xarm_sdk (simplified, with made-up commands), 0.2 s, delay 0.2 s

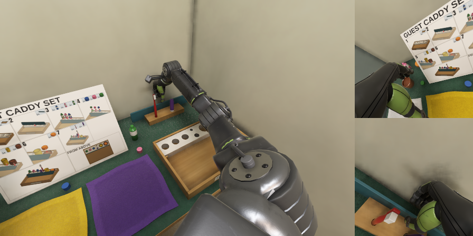R 595 -581 106, 2 0 -100, 94 -33 1, 33, tips 15 23 124, 21 71 125, 4 71 125, -12 72 122, -27 74 109. L 558 90 238, 0 0 -100, -100 0 0, 96, tips 15 12 123, 21 -106 124, 4 -106 125, -13 -107 122, -28 -104 102. Base. Head -52 40. Camera 76 -70 573, 47 -60 -65, -79 -62 0
right.set_servo_cartesian([594.7, -580.6, 105.8, 179.2, -0.3, 70.9])
right.set_gripper_position(295)
right.move_thumb(15.0, 22.7, 124.4)
right.move_index(20.9, 70.9, 125.1)
right.move_middle(4.1, 71.1, 125.3)
right.move_ring(-12.4, 71.9, 121.7)
right.move_little(-27.4, 73.9, 109.1)
left.set_servo_cartesian([557.5, 89.7, 237.8, 179.8, 0.1, -90.0])
left.set_gripper_position(850)
left.move_thumb(15.0, 12.0, 123.1)
left.move_index(21.1, -105.6, 124.2)
left.move_middle(4.0, -106.2, 125.3)
left.move_ring(-12.6, -106.9, 121.5)
left.move_little(-28.2, -104.4, 102.2)
base.move(0.0, 0.0, 0.0)
head.move(-52.0, 40.0)

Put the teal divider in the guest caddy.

right.set_servo_cartesian([594.9, -580.8, 99.9, 179.1, -0.3, 70.8])
right.move_thumb(15.2, 22.5, 124.5)
right.move_index(20.9, 71.8, 125.5)
right.move_middle(4.1, 71.0, 125.4)
right.move_ring(-12.4, 72.3, 121.7)
right.move_little(-27.3, 74.3, 109.1)
left.set_servo_cartesian([557.5, 89.6, 237.8, 179.8, 0.2, -90.0])
base.move(0.0, -0.1, 0.0)
